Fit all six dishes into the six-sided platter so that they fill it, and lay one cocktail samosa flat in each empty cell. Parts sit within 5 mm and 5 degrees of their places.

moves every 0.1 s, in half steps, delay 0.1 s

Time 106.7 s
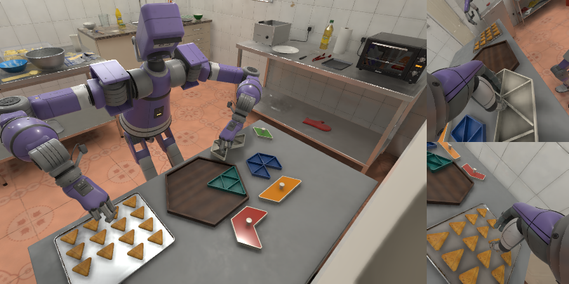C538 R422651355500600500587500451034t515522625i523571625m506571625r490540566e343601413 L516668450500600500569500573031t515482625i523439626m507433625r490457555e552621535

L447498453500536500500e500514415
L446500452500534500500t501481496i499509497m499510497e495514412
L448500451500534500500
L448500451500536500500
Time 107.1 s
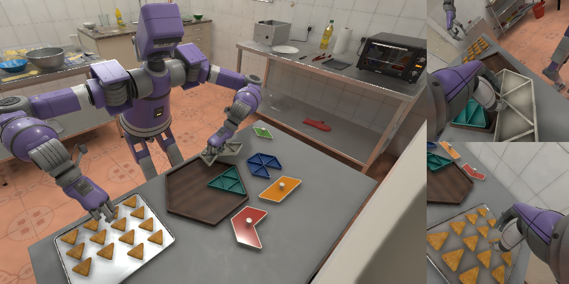C538 R422651355500600500587500451034t515522625i523571625m506571625r490540566e343601413 L504668440500600500586499552031t516482625i523439626m506433625r490457555e551624516

L449500454500534500500
L450502457500532500500
L456504462500528500500
L469508473500520500500
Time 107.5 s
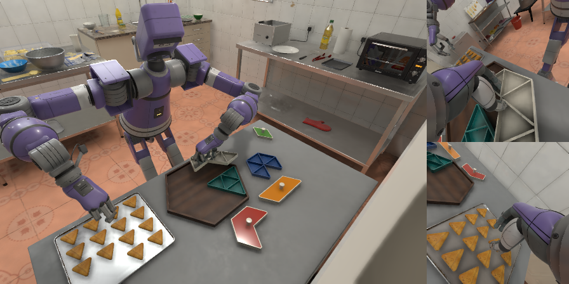C538 R422651355500600500587500451034t515522625i523571625m506571625r490540566e343601413 L494668430500600500596500529031t516482625i523439626m506434625r490457555e546627498

L480510481500512500500
L491508491500506500500
hold
hold
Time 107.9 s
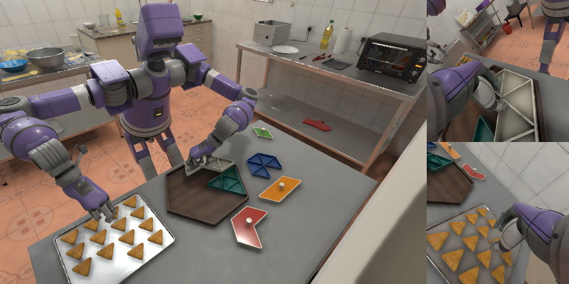C538 R422651355500600500587500451034t515522625i523571625m506571625r490540566e343601413 L490670426500600501598500520031t516482625i523439626m506434625r490457555e544628494

Lt500480496
hold
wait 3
L496502500
L494504499
